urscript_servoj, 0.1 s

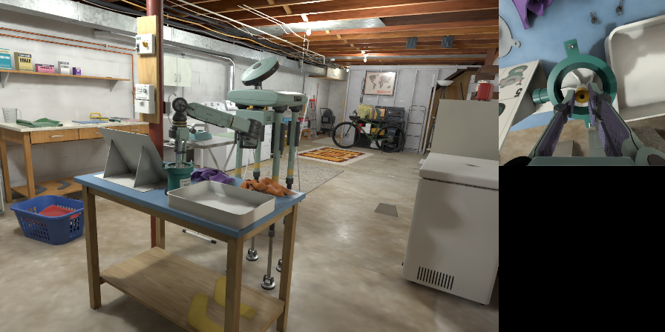R joints -39 105 76 79 78 106 151, 790 -21 167, 0 0 -100, 25 97 0, 22. Torso joints 587. Base. Camera 1850 999 478, -83 -50 -22, -53 85 5
servoj([-0.6814, 1.8324, 1.3299, 1.3803, 1.3530, 1.8466, 2.6336])
rq_move(208)
set_torso([0.587])
set_base([0.000, 0.000, 0.0000])

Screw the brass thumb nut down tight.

servoj([-0.6795, 1.8225, 1.3184, 1.3816, 1.3635, 1.8557, 2.8281])
rq_move(187)
